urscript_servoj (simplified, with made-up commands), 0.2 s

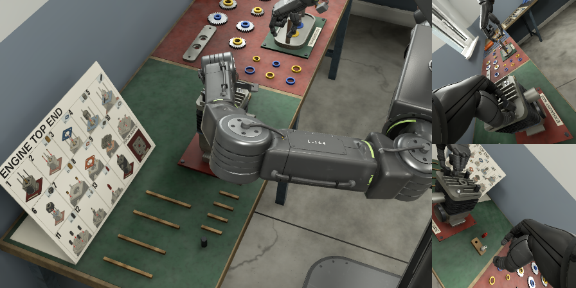R joints 129 82 -125 128 76 -58 36, 454 -289 1072, 0 0 -100, 97 26 0, 15, tips 13 20 104, 13 58 105, 5 37 62, -8 34 55, -18 33 50. L joints 103 29 -108 98 110 -41 -16, 500 -15 1037, 0 0 -100, -22 98 0, 14, tips 13 -21 104, 12 -58 105, 6 -37 63, -8 -34 56, -18 -33 50. Torso joints 758. Base. Camera 150 930 1954, 26 -63 -73, -92 -38 1
right: servoj([2.2457, 1.4232, -2.1756, 2.2359, 1.3211, -1.0140, 0.6280])
right: rq_move(209)
right: set_thumb([0.013, 0.020, 0.104])
right: set_index([0.013, 0.058, 0.105])
right: set_middle([0.005, 0.037, 0.062])
right: set_ring([-0.008, 0.034, 0.055])
right: set_little([-0.018, 0.033, 0.050])
left: servoj([1.7999, 0.5015, -1.8807, 1.7115, 1.9143, -0.7162, -0.2854])
left: rq_move(210)
left: set_thumb([0.013, -0.021, 0.104])
left: set_index([0.012, -0.058, 0.105])
left: set_middle([0.006, -0.037, 0.063])
left: set_ring([-0.008, -0.034, 0.056])
left: set_little([-0.018, -0.033, 0.050])
set_torso([0.758])
set_base([0.000, 0.000, 0.0000])

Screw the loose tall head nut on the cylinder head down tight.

right: rq_move(210)
right: set_thumb([0.012, 0.020, 0.104])
right: set_index([0.012, 0.058, 0.105])
left: servoj([1.8917, 0.4928, -1.9876, 1.7838, 1.7958, -0.6164, 0.0151])
left: set_thumb([0.013, -0.020, 0.105])
left: set_ring([-0.008, -0.034, 0.055])
set_base([0.000, 0.000, -0.0001])
